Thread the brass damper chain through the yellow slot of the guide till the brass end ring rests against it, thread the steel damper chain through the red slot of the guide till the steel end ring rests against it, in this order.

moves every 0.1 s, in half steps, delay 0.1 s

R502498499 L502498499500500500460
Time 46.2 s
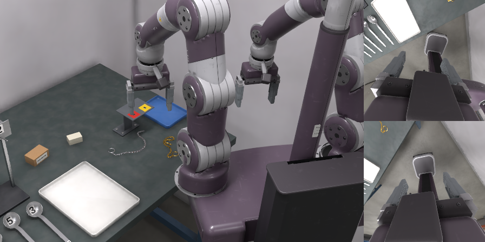C538 R562725561500600500598500522094e594622520 L484716534500600499598500522094e514618486

L503504501500502500460
L505510507500504500460
R501500497 L509522518500510500474
L514536531500516500500
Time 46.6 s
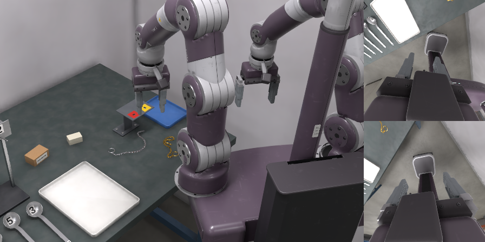C538 R562725561500600500598500522094e594622520 L485717535500600499598500520037e513618487

L521552541500524500500
L524566551502530499500
L526574561502532499500
L529580564503534501500
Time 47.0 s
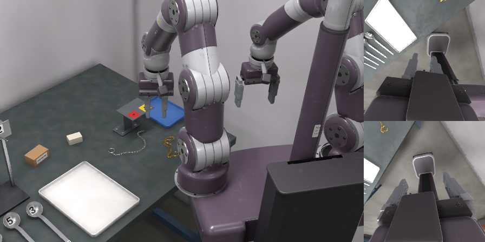C538 R562725561500600500598500522094e594622520 L488729545500600498600500502035e509621499

L530582566503536501500
L530582566504538499500
L529582564504538499500
L529582564503536501500
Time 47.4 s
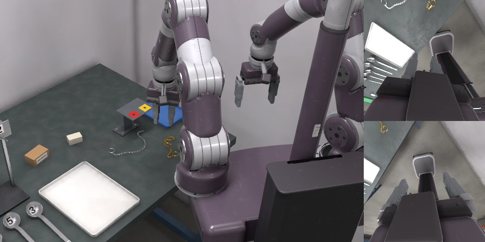C538 R562725561500600500598500522094e594622520 L494747559500600498597499476035e506631519

L529584564503536501500
L530584566504536499500
L530582566504536499500
L528582566504538500500
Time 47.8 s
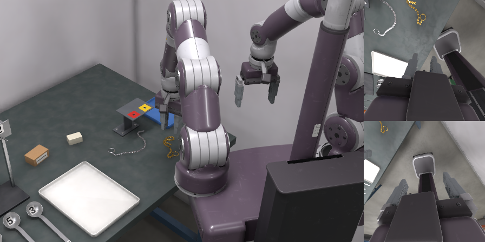C538 R562725561500600500598500522094e594622520 L500765573500600498588499452035e507646536

L528582566503538501500
L530582566502536499500
L528580560504532499500
L522580551504530500500
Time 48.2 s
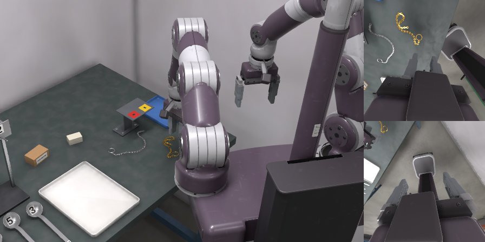C538 R562725561500600500598500522094e594622520 L505782587500600498572499431035e510664548

R501498497 L518570540504524500500
L514558531503518501500
L510542520502510499500
L506530509502504499500
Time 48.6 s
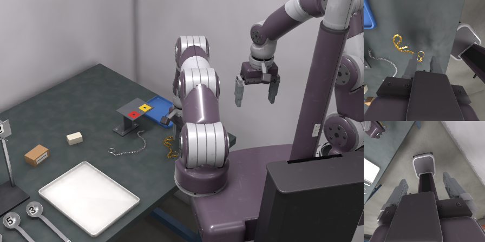C538 R562725561500600500598500522094e594622520 L508796595500600499561499421035e513680554

L501514502
hold
hold
L502500499
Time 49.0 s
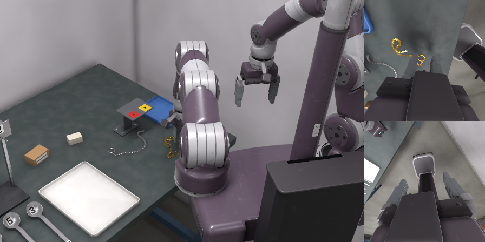C538 R562725561500600500598500522094e594622520 L509799595500600500560500420035e513685555

hold
hold
L499500498
L499502498
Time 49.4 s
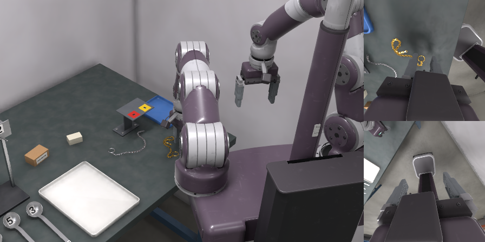C538 R562725561500600500598500522094e594622520 L509800596500600500560500420035e513685555

L500506500
L498508501
L498510501500502500500
L498510501
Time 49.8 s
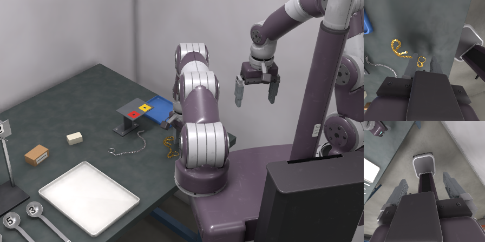C538 R562725561500600500598500522094e594622520 L508801596500600500560500420035e513686556

L498510501
L498508501503500501500
L498508501
L500510500
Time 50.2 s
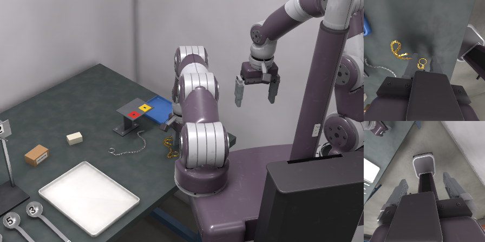C538 R562725561500600500598500522094e594622520 L508804596500600500559500420035e512689556

L500510500
L498508501
L498508501
L499510498
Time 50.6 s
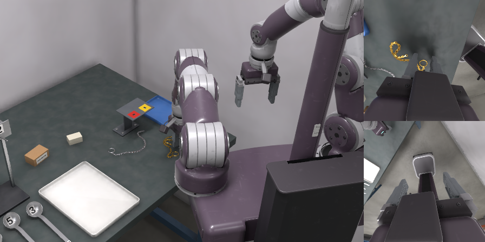C538 R562725561500600500598500522094e594622520 L507806597500600500560500420035e512691556

L501510497
L501510497
L502510499
L501510497
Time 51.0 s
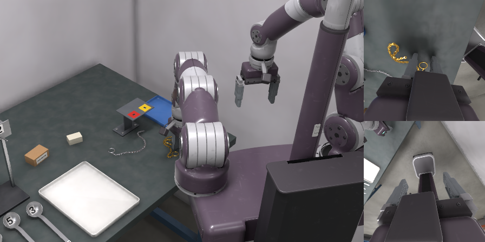C538 R562725561500600500598500522094e594622520 L507809597500600500560500420035e512694556

L501498497
hold
L500498500
hold
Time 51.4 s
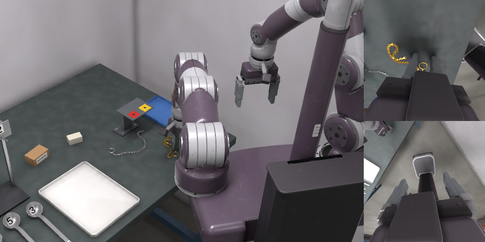C538 R562725562500600500598500522094e594622520 L507809597500600500560500420035e512694556

hold
hold
L493498494
L487498488
L482498486
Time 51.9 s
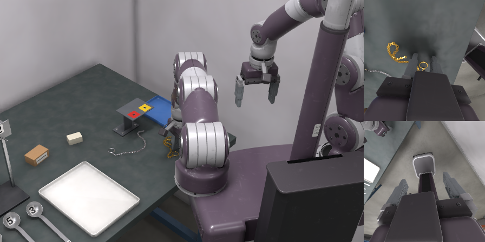C538 R562725561500600500598500522094e594622520 L507809596500600500560501420035e512694556

L483498485500500500489
L490500491
L497500497500500500476
L499500498
